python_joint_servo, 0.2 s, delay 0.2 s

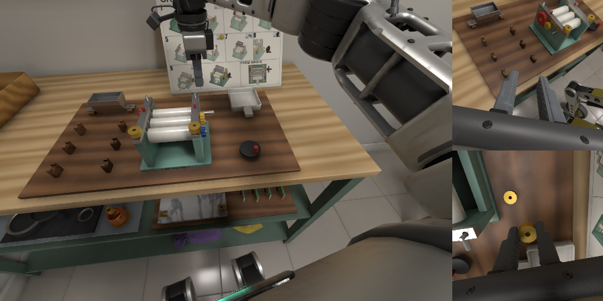R joints 99 12 -91 50 -84 96 -43, 578 -104 921, 0 0 -100, 99 -15 0, 22. L joints 124 100 -93 116 -53 77 -32, 358 329 1040, 44 -63 -64, -82 -57 0, 26. Torso joints 297. Base. Head -19 50. Camera 113 -25 1165, 61 -21 -77, -32 -95 0
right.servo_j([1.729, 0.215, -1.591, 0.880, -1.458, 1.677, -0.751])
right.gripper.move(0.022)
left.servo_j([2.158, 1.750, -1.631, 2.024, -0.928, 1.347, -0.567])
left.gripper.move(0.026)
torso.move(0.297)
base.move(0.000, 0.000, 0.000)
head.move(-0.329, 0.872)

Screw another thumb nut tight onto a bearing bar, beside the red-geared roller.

right.servo_j([1.791, 0.050, -1.537, 0.849, -1.432, 1.747, -1.225])
right.gripper.move(0.000)
head.move(-0.327, 0.872)
